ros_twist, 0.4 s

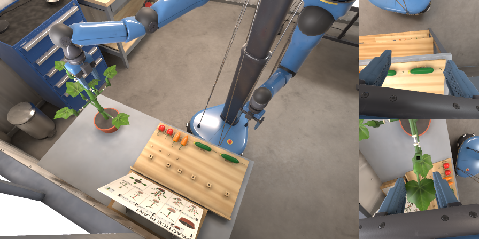R 735 -357 502, 0 5 -100, -99 -11 -1, 49. L 274 216 224, 0 0 -100, 0 100 0, 94. Base. Camera 888 305 1158, -35 -34 -87, -67 74 -2

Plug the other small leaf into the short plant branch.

right_twist: {linear: {x: -0.002, y: -0.007, z: -0.014}, angular: {x: -0.02, y: 0.01, z: 0.02}}
right_gripper: {position: 0.039}
left_twist: {linear: {x: 0.000, y: 0.000, z: 0.000}, angular: {x: 0.00, y: 0.00, z: 0.00}}
left_gripper: {position: 0.094}
cmd_vel: {linear: {x: 0.000, y: 0.000}, angular: {z: 0.000}}
